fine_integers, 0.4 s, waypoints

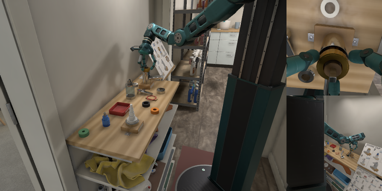R 233 -512 1037, 0 0 -100, -94 -33 0, 50, tips 0 -34 153, 28 16 152, -30 17 153. Base. Camera 756 523 1381, -39 -82 -43, -90 44 -3
23293,-51250,103725,25628,-18092,15,5041,0,-3365,15295,2837,1638,15219,-2953,1705,15260,0,0,0

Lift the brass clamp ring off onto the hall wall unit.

23324,-51026,103604,15744,-27147,-54,5196,0,-3463,15247,2934,1707,15220,-3006,1720,15256,7,1,0
